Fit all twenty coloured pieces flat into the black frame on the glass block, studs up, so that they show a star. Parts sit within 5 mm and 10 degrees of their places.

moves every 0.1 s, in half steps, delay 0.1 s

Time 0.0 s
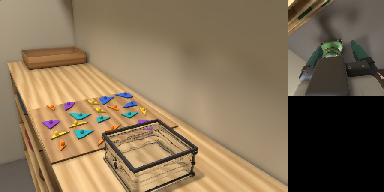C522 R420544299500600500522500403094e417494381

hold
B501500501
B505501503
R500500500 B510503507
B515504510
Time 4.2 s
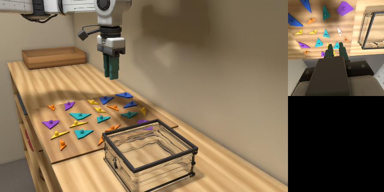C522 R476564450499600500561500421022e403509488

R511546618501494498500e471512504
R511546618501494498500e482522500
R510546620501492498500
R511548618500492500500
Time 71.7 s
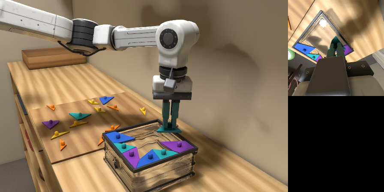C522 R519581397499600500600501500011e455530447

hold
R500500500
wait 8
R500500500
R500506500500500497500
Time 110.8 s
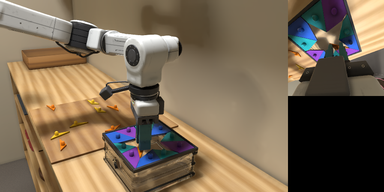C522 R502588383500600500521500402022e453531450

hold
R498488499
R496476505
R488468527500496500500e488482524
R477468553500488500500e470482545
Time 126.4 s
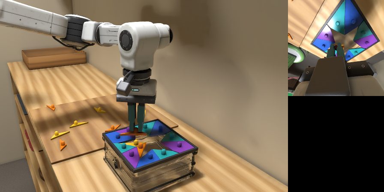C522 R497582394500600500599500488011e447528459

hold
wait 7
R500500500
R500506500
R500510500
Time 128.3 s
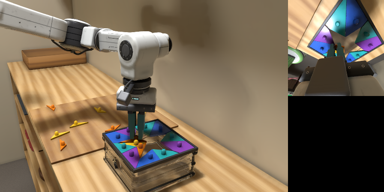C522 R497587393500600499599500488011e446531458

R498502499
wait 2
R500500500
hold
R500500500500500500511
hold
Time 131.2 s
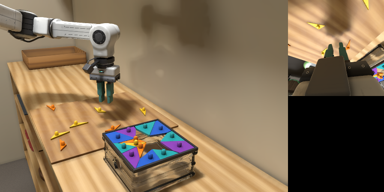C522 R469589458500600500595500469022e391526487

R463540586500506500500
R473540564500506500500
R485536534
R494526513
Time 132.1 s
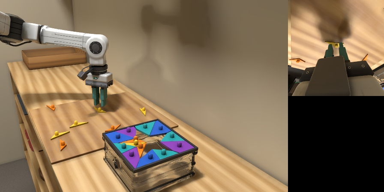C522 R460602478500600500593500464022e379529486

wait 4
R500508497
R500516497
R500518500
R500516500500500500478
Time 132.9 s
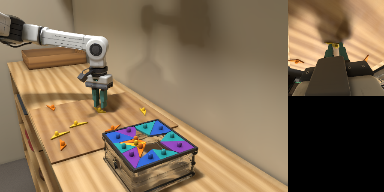C522 R460604478500600500593500464022e379530486

R500510500
R500506500
hold
hold
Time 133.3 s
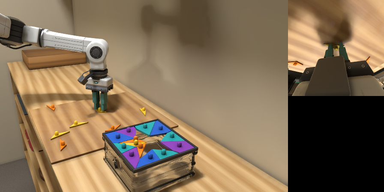C522 R460606478500600500593500464022e379532485

hold
hold
hold
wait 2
R500488500
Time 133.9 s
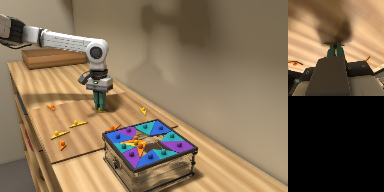C522 R460606478500600500593500464010e379532485

R500474497
R507458485500502500500e508474509
R517444467500506500500
R530438439500512500500
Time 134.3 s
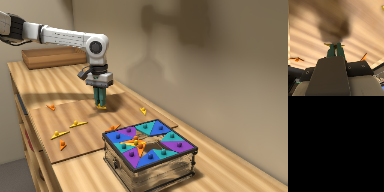C522 R461599476500600500593500463010e379529486

R540440417500516500500
R549448400499518502500e577478501
R552454393499518502500e589478496
R553462388500520500500e597486487
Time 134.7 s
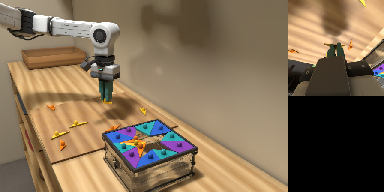C522 R470587458500600500588500452010e391524487

R555468387500520500500e600492479
R555474387500520500500e605494470
R556478385500520500500e607494461
R556482385500520500500e606494453
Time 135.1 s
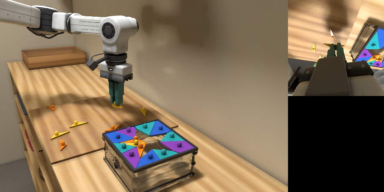C522 R480582437499600500581500442010e412522483

R556486385498520499500e603498445
R555492387498520499500e598498438
R551498391498520499500e592498433
R545508408500518500500
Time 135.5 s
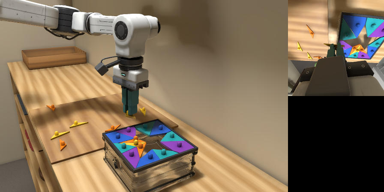C522 R494579410499600500570500429010e435521472

R536514428500514500500
R521518455
R511518478498504499500
R504512493
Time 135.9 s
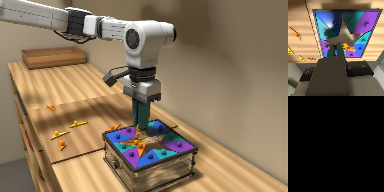C522 R500582397499600500564501423010e447522460

hold
hold
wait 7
R500500500
R500506500
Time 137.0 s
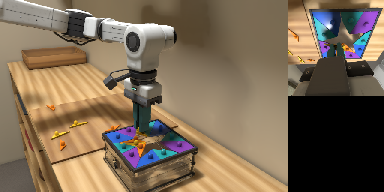C522 R501583396499600499564500423010e448523460

R500510500
R500512500
R500510500
R500510500
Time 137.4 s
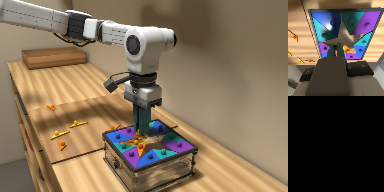C522 R501585396499600499564500423010e448524460

R500510500
R498510499
hold
R498502499
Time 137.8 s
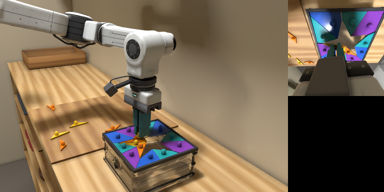C522 R501587396499600499564500423010e447525459

R498502499
hold
hold
R500500500
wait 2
R498500499501500498512
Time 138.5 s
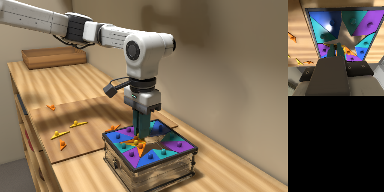C522 R500588396499600499564500423010e447526459

hold
hold
hold
hold
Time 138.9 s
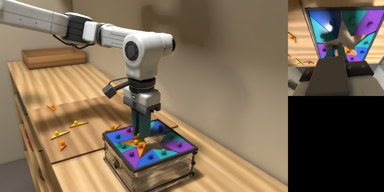C522 R500588396500600500564500423021e447526459

hold
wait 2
R500488500
R496476505e501482506
R481470520e485476524
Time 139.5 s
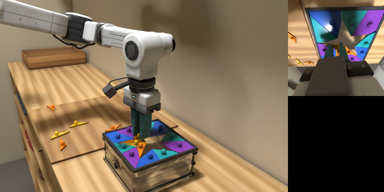C522 R500587396500600500564500423022e447525459

R461470541
R438478563499502502500
R421486580
R410498589500502500500e395496574
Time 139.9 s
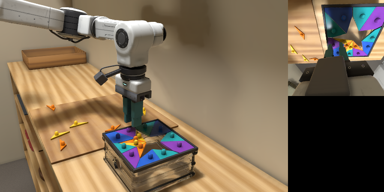C522 R495582402500600500564500423022e440522468

R406504591e386492569
R405506593502504501500e377494561
R405508593e370496551
R408512593e365494541
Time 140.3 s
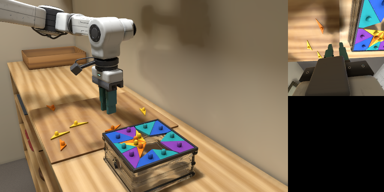C522 R473582423500600500562500421022e415521482

R408514593499502502500e358492531
R408514593e358488518
R408516593502504501500e356486508
R408520593e360484496
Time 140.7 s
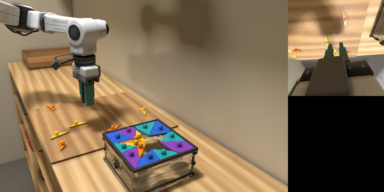C522 R456584440500600499561499420022e385520489

R409520591500502500500e366486483
R409522591500502500500e373480475
R408526590
R412530588500502500500
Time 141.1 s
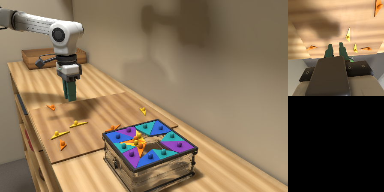C522 R434589462500600500559500419022e356516486

R417532585
R430534569502502501500
R447536552502502501500
R470532530
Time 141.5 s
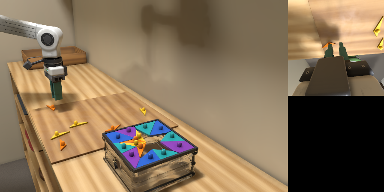C522 R416596479500600500558500418022e336516477

R489526514e497504497
R499514502e502502501
R500504500e502500501
hold
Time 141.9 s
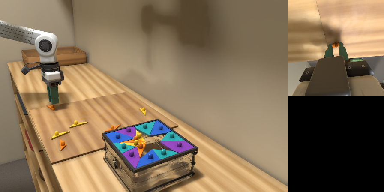C522 R412601483500600500557500418022e334517476

hold
hold
R500508500
R500516500
R500518500
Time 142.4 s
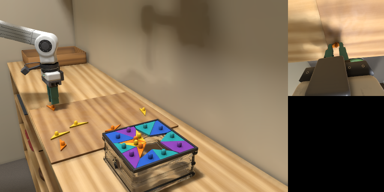C522 R412602483500600500557500418022e334517476

R498516499500500500478
R498510499
R500506500
hold
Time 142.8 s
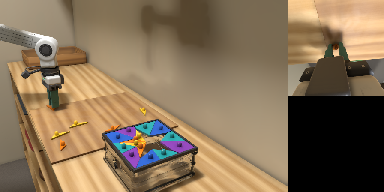C522 R412605483500600500557500418022e334520475

hold
hold
hold
hold
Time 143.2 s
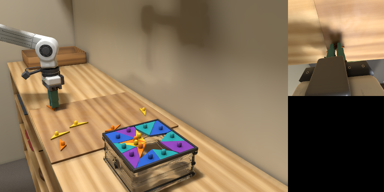C522 R412606483500600500557500418011e334520475

hold
R500488500
R503474497
R514456486500502500500
R531442469500504500500
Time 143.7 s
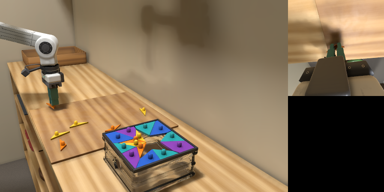C522 R412603483500600500557500418011e334518476

R556438448500506500500
R576442430500508500500e573480540
R589452418499510502500e600486546
R593460413499510502500
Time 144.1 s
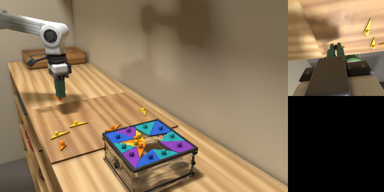C522 R423591473500600501554500416011e343514481

R594466412498510499500
R595470410498510499500
R596476408500512500500e645504516
R596480408500512500500e650502504
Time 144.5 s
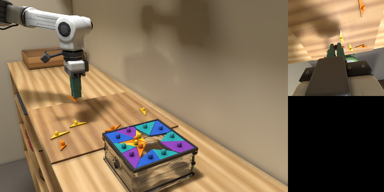C522 R446583452500600500546500411011e369515489

R596482408501510498500e647504492
R596484408498510499500e642506479
R599486408498512499500e642502467
R598490410500512500500e638500456
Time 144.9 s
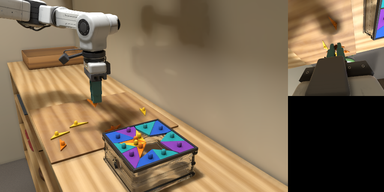C522 R467579433499600500539500408011e401515488

R598492407501510498500
R598496407500510497500
R595500410500510497500e611504428
R591506415498512499500e601500425
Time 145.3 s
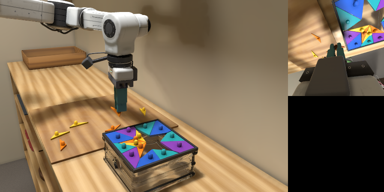C522 R488578413500600500532500405011e430516476

R580510426498510499500
R564514441500506497500
R541518463500504497500
R522518482
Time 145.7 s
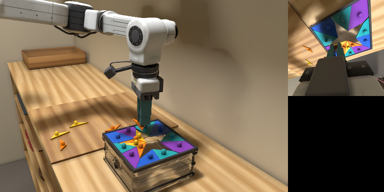C522 R503580399500600500526500403011e448517462

R509512495
hold
hold
hold
hold
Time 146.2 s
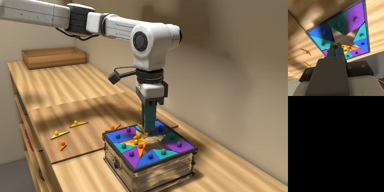C522 R505583397500600500525500403011e450519459

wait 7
R499504502
R499508502502502501500
R500512500
R500510500
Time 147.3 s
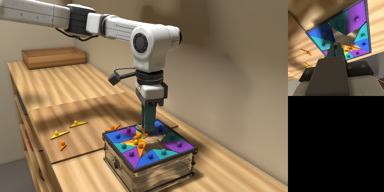C522 R505584398500600500525500403011e450519459

R500510500
R500510500
R500512500
R500510500
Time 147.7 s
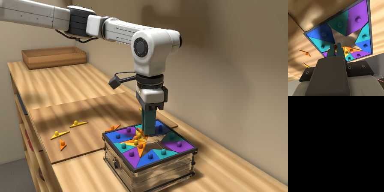C522 R505586398500600500524500403011e450520458

R500508500
hold
hold
hold
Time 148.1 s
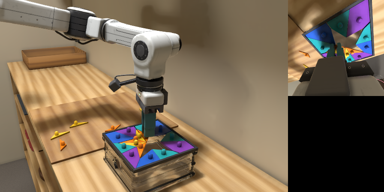C522 R505588398500600500524500403011e450521458

R500500500500500500511
hold
hold
hold
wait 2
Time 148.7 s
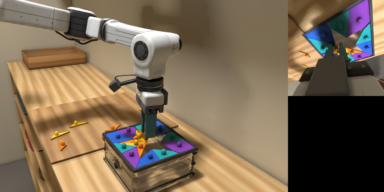C522 R505588398500600500524500403022e450522458

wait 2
R498488499e500488503
R496476502e501480506
R478468511500498500500
R452468520
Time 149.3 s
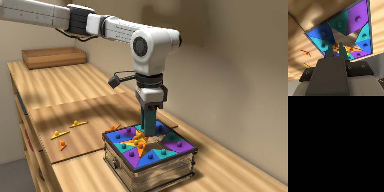C522 R504585398500600500525500403022e450519459

R422478534
R401492545500498500500e427496567
R388506550
R383512551499498502500
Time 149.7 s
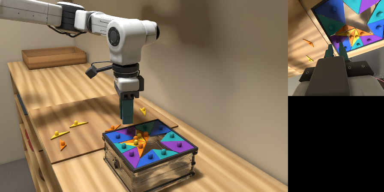C522 R487581406501600500526500403022e439518469

R381520552499498502500
R383524551502496501500e391508553
R383528551e386502546
R385532551500498503500e380502538
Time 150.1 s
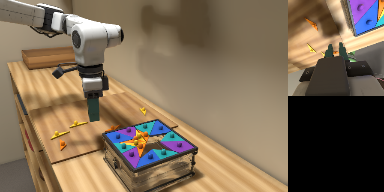C522 R462586416501600500528500404022e417520482

R390538549499498502500e371504531
R395542545
R414544535
R439544527
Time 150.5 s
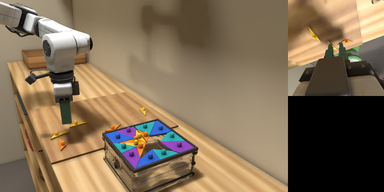C522 R442593425501600500529500404022e390521488

R467538514502498501500
R486528507
R497514500
hold
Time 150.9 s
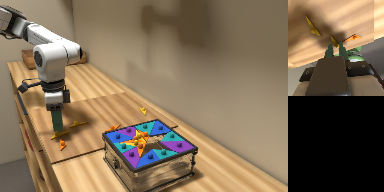C522 R433601429500600500530500404022e379523488

R500500500
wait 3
R500506500
R500514500
R498518499
